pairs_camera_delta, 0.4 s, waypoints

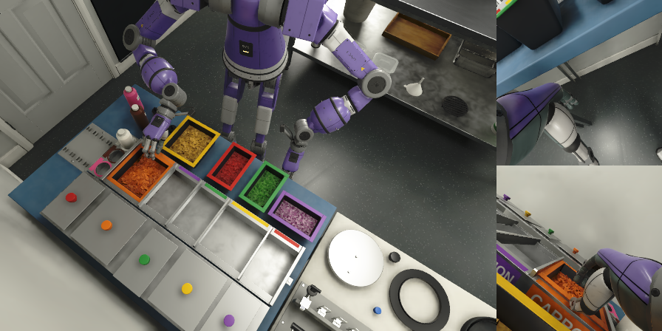R -339 -44 1067, -28 80 53, -33 44 -84, 28, tips 15 27 124, 23 69 125, 6 70 126, -10 40 66. L 170 4 1286, 5 23 97, 33 -92 20, 96, tips 15 12 123, 21 -106 124, 4 -106 125, -13 -107 122. Base. Camera 1894, 3 -45 -89

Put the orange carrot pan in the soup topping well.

R: position x=+3 y=-4 z=+1 rotation rx=+0.5 ry=+0.0 rz=+0.0 grip=+20 thumb thumb_x=-1 thumb_y=-19 thumb_z=+2 index index_x=+0 index_y=+0 index_z=+0 middle middle_x=+0 middle_y=+0 middle_z=+0 ring ring_x=+0 ring_y=+0 ring_z=+0 | L: position x=+0 y=+0 z=-1 rotation rx=-0.1 ry=+0.0 rz=+0.0 | base forward=+0 left=+0 turn_left=+0.0
